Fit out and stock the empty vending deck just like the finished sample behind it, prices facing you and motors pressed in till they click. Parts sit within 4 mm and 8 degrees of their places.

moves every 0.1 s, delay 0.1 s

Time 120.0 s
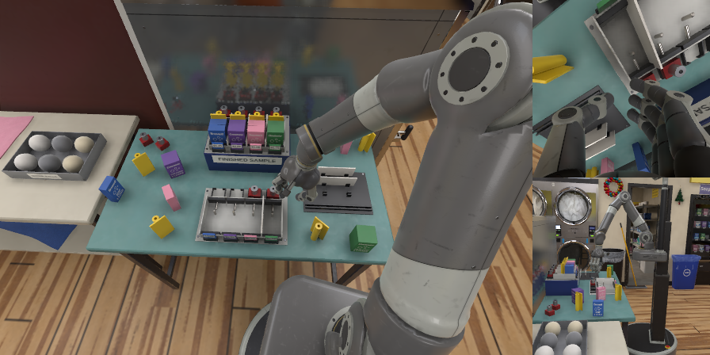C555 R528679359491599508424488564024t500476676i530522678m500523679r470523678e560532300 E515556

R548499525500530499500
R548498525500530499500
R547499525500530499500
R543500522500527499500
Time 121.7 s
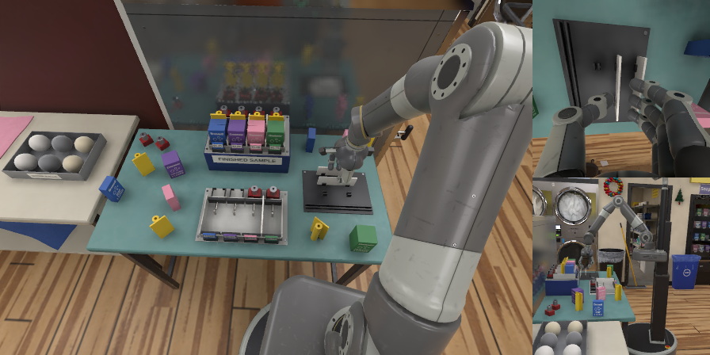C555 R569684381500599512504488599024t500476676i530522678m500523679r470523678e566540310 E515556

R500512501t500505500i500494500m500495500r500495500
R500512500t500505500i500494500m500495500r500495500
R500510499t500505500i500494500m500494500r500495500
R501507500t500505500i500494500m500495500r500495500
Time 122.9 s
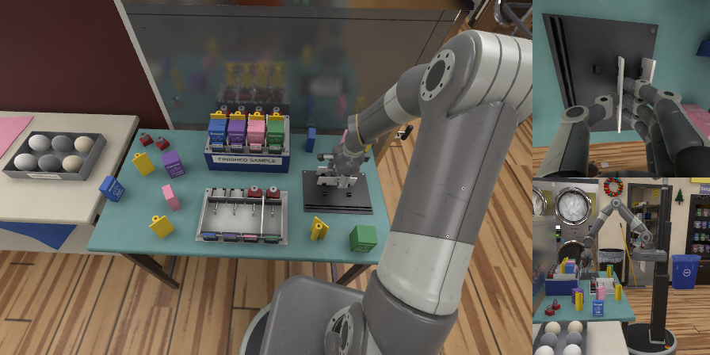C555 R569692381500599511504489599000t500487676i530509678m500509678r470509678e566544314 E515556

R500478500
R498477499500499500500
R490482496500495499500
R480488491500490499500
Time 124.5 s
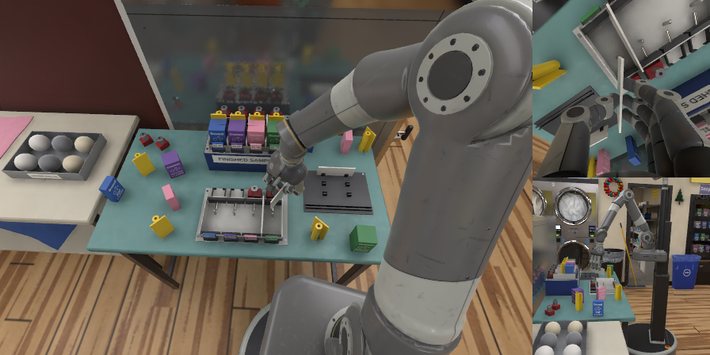C555 R514673357494599510419489557000t500487676i530509678m500509678r470510678e550528295 E515556

R453502480500476500500
R455505481500477500500
R461507484501480500500
R468509487501483501500
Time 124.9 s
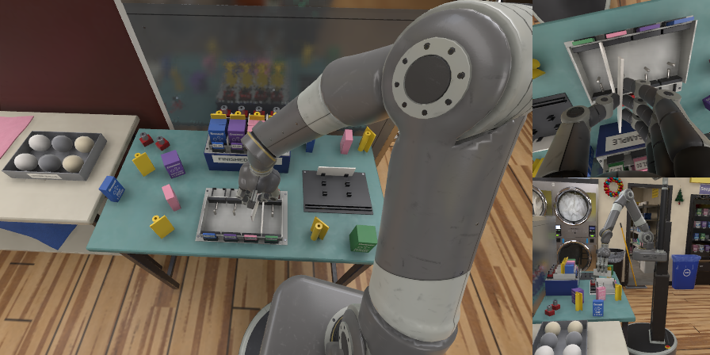C555 R493673349491599509403490524000t500487676i530509678m500509678r470510678e544529297 E515556

R479512491500488501500
R487515494500493501500
R494515497r500493497
R499513499
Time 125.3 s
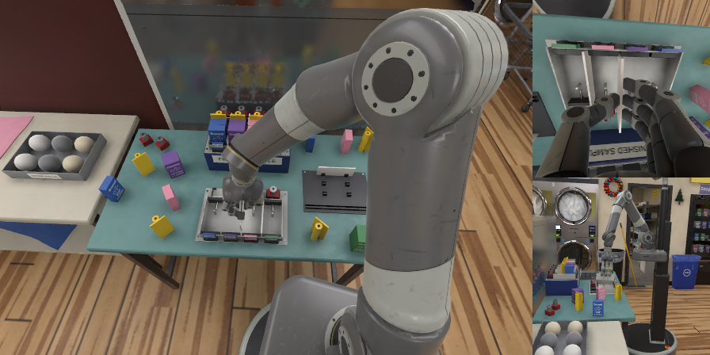C556 R483679344489599508401489504000t500487676i530509678m500509678r470510678e539533302 E515556

R501508500500500500500
R501503500
R500501500
hold
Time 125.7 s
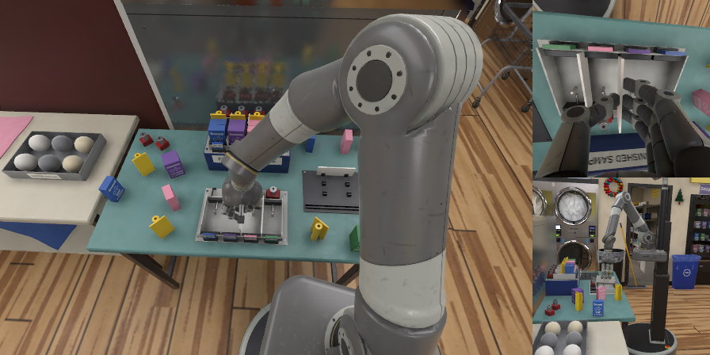C556 R482683344489599507401489504000t500487676i530509678m500509678r470510678e537534304 E515556

hold
hold
hold
R501501499
R501502499500501501500
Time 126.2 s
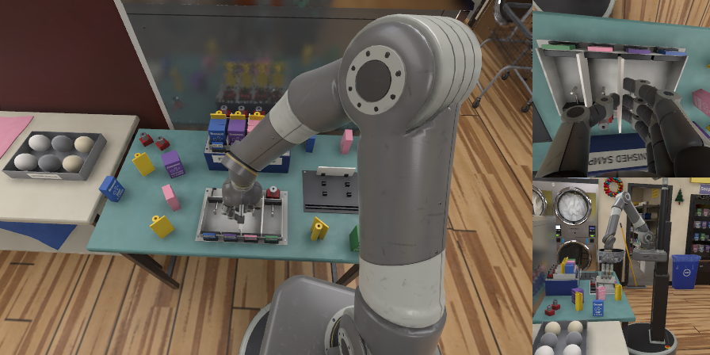C555 R482683344489599508401489504000t500487676i530509678m500509678r470510678e537535304 E515556

R500504499
R500505500
R500505499
R500504498
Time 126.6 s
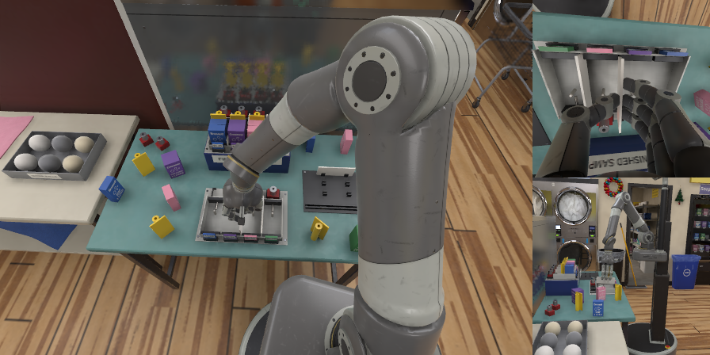C555 R483685344488599508401488505000t500487676i530509678m500509678r470510678e537535305 E515556

R500504498498501500500
R500506500497501500500
R500509503496500500500
R501511503496499501500
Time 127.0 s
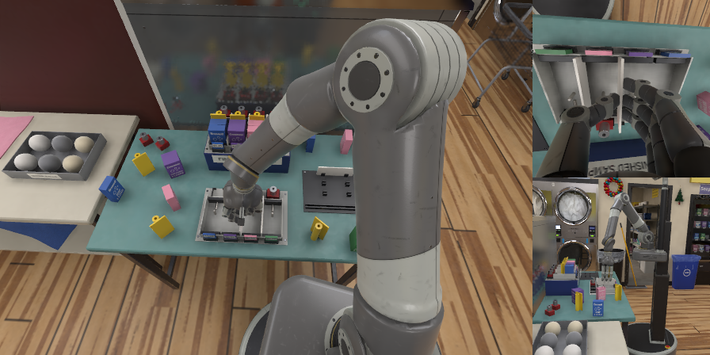C555 R482687343489599505401488506000t500487676i530509678m500509678r470510678e537537307 E515556

R501510502497500501500
R500507501
R500504501
R500502500
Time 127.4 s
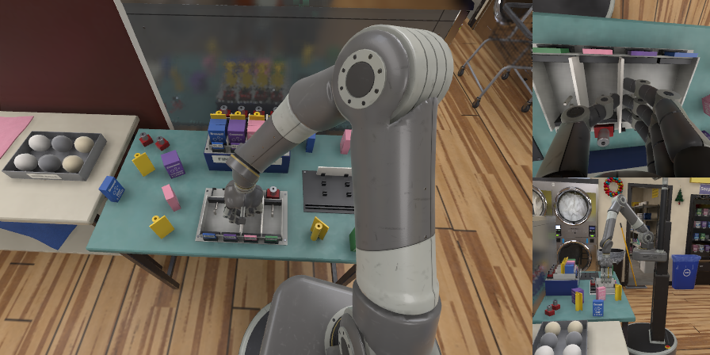C555 R482691344488599501401488506000t500487676i530509678m500509678r470510678e538541313 E515556

hold
hold
R500500500t500510496i500494498m500495498r500495498
R500501500t500503498i500498499m500498499r500498499
Rt500499500i500501500m500501500r500501500
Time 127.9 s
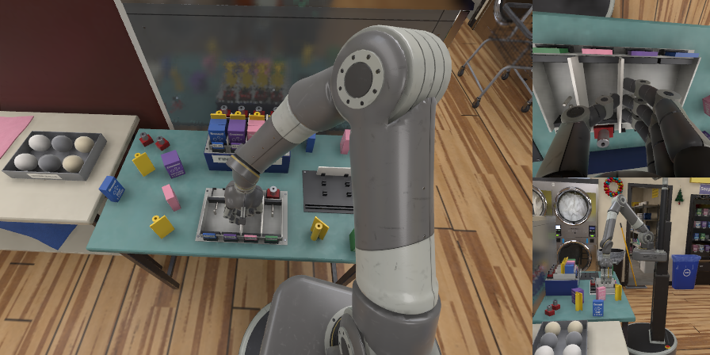C555 R483692344488599501401488506000t500487676i530509678m500509678r470510678e538541313 E515556

R500500500t500498500i500502500m500502500r500502500
R500499500t500497500i500504500m500504500r500503500
R500497500t500496500i500504500m500504500r500504500
R500491500t500489500i500512500m500511500r500510500
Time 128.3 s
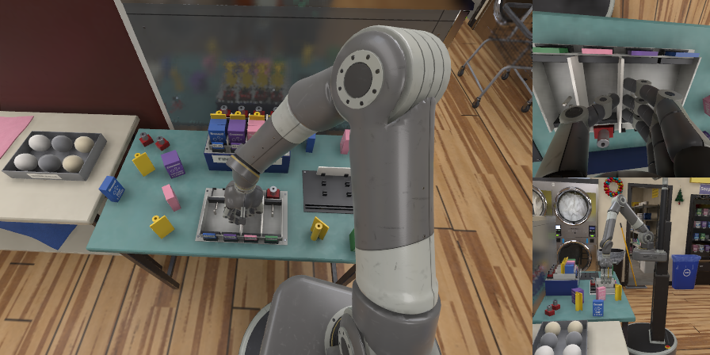C555 R482692344488599501401488506003t500485676i530511678m500511678r470512678e538541313 E515556

R501484500t500492500
R501479500r500507500
R502478501499501500500
R510484505499505499500t500499500
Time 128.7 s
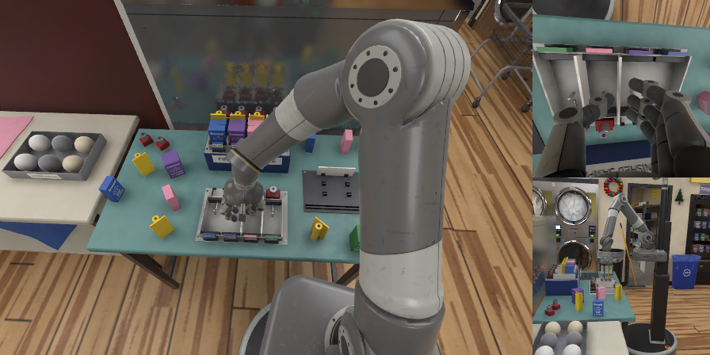C555 R483687344488599501401488506020t500477676i530520678m500520678r470520678e540538309 E515556

R519491510500509500500r500501500
R528495515500514500500
R536496519500518500500
R541498522500521500500
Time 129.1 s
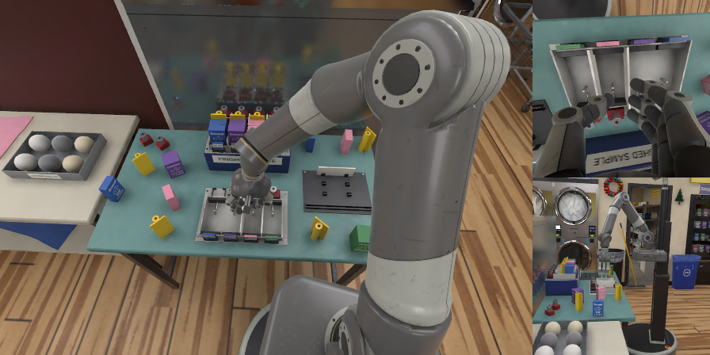C555 R490680349488599503403488520023t500476676i530523678m500522678r470522678e545535306 E515556

R545499525500523500500
R546499526500524500500
R547499525500524499500
R547499525500524499500
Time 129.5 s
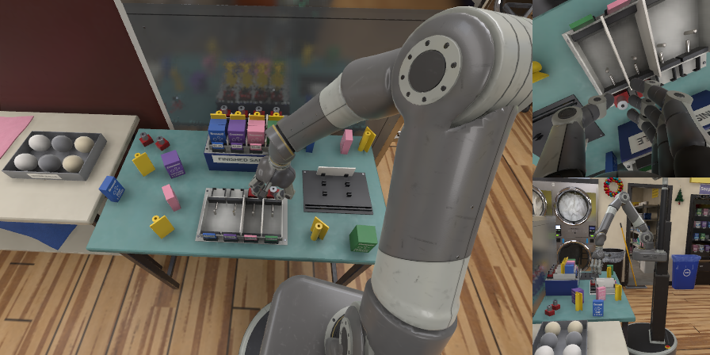C555 R509680359489599506415488551023t500476676i530523678m500522678r470522678e552534304 E515556

R546499526500524500500
R547499525500523500500
R547499525500523499500
R546499525500524499500
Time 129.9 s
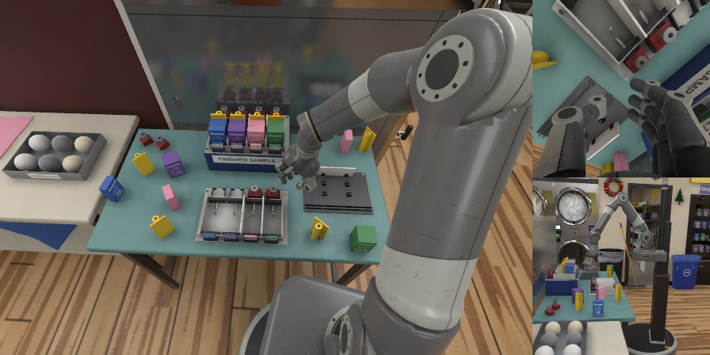C556 R530679370492599509439488579023t500476676i530523678m500522678r470522678e557535305 E515556

R546499526500524500500
R546500525500523500500e513508508
R545500524501523499500e511509508
R540500522500521499500e508509509
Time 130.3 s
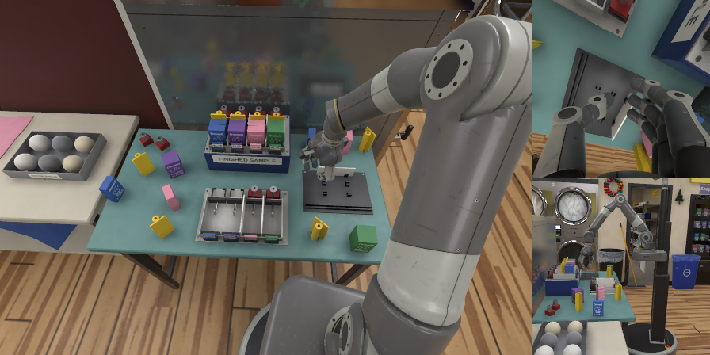C555 R551679382496599510471489595023t500476676i530523678m500522678r470522678e563538308 E515556

R535501519500518499500
R528504515500514500500
R520506511501510500500
R511509506501505499500
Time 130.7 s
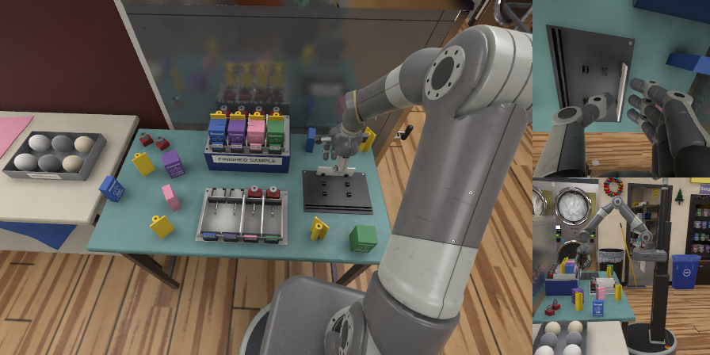C555 R566680390499599511499489599023t500476676i530523678m500522678r470523678e566542312 E515556

R503511502
R500509500
R500504500500500500500
hold
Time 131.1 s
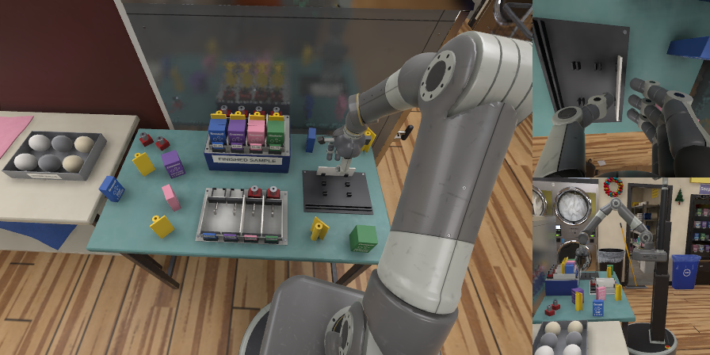C555 R569684392500599511503489599023t500476676i530523678m500522678r470523678e567545315 E515556

hold
R501504500501501500500t500505500i500494500m500495500r500495500
R501508499
R501511499500501500500t500505500i500494500m500495500
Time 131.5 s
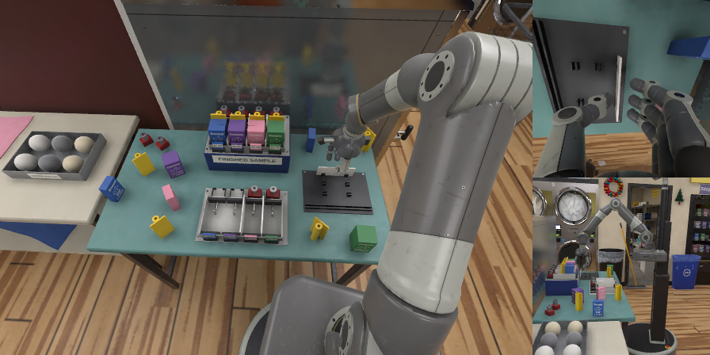C555 R569684392500599511504489599023t500476676i530523678m500522678r470522678e567545315 E515556

R500513500t500505500i500494500m500495500r500495500
R500513500t500505500i500494500m500495500r500495500
R500511500t500505500i500494500m500495500r500495500
R500507500t500505500i500494500m500495500r500495500
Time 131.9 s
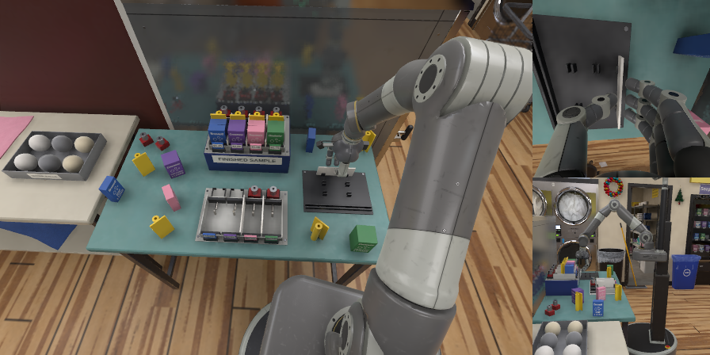C555 R570689392501599511505489599011t500481676i530515679m500516678r470517678e567548318 E515556

R500504499t500505500i500494500m500495500r500495500
Rt500505500m500495500r500495500
R500501500t500499500i500499499m500495500r500495500
Rt500505498i500495498m500497499r500498499
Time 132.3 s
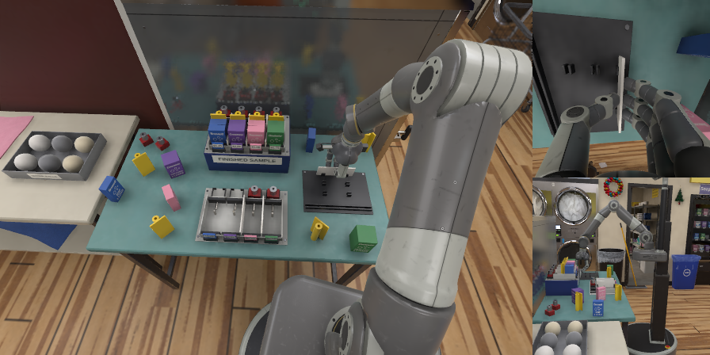C555 R570692392501599512505488599001t500486676i530510679m500510679r470511678e567549319 E515556

R500501500t500511495i500493496m500496497r500496497
R500499500t500516493i500491497m500494497r500495497
R500492500i500492496m500494497
R500483500i500491496m500493497r500493497
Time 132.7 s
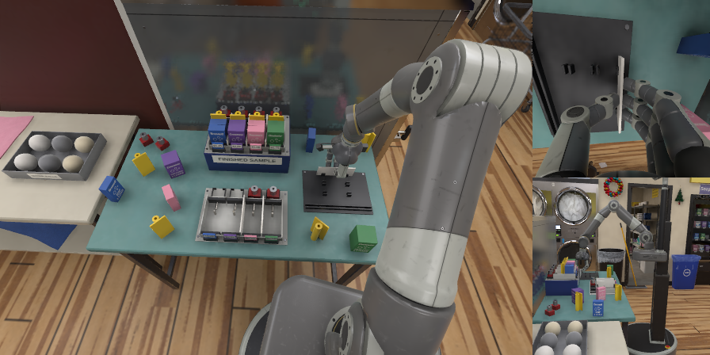C555 R570692392501599511505489599000t500487676i530509678m500509678r470510678e567549319 E515556

R500477499
R498476499
R491481496500496500500
R483486493500492499500
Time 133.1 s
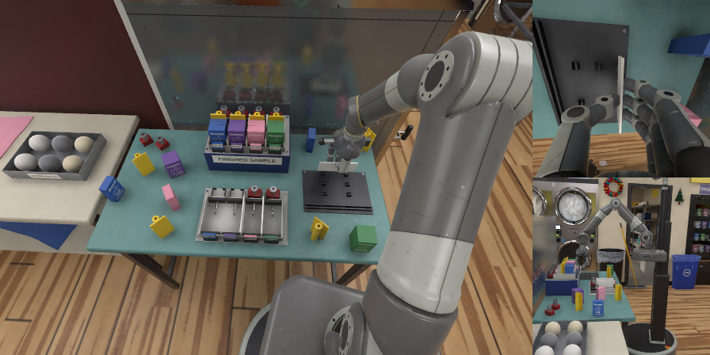C555 R570684392501599512505488599000t500487676i530508678m500509678r470510678e566544314 E515556

R474489488500489499500
R465490484499485499500
R461491483499483499500
R459492482500482500500
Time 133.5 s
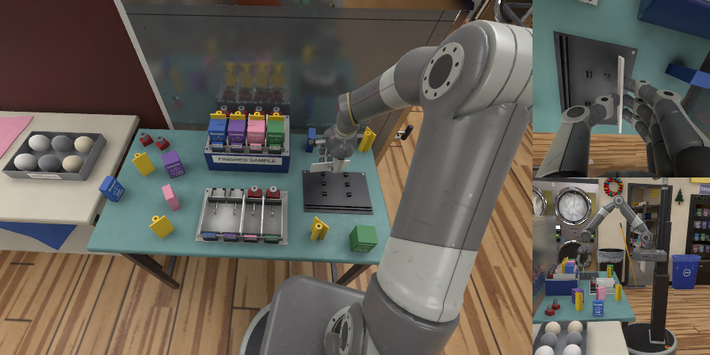C555 R558678387500599512488488599000t500487676i530508678m500509678r470510678e562539309 E515556

R459492481500482500500
R459492481500482499500
R459493482500482499500
R458494482500482500500
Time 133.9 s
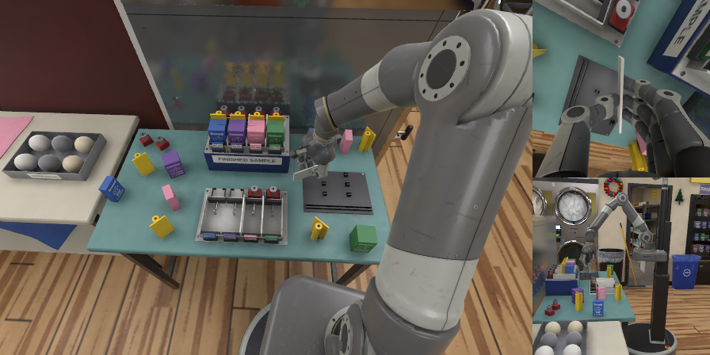C555 R540674378498599512461488591000t500487676i530508678m500509678r470510678e557534304 E515556

R459495481500483500500
R459496481500483500500
R458498481500482499500
R459499482500482499500
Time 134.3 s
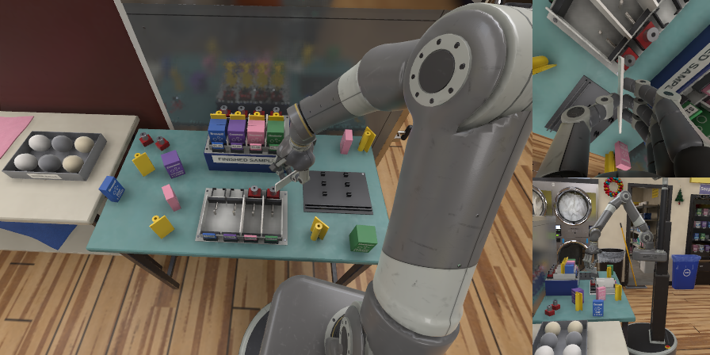C555 R524672371496599512441488580000t500487676i530508678m500509678r470510678e552531300 E515556

R459499482500482500500
R459499482500482500500
R459499482500482500500
R458500481500482500500
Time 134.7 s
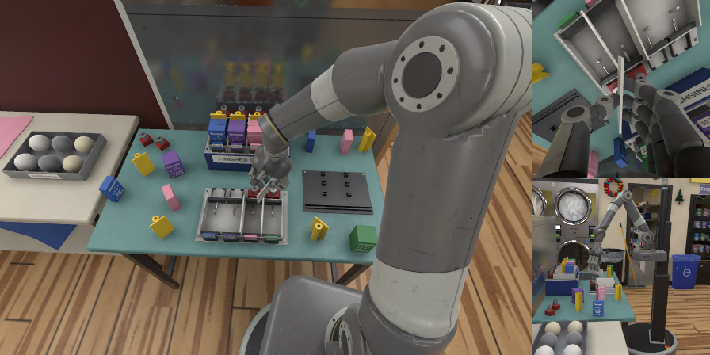C555 R503672362494599511419489557000t500487676i530508678m500509678r470510678e546531300 E515556

R459501481501482500500
R460502482501482500500
R459503481500483500500i500492497
R460505482500483500500
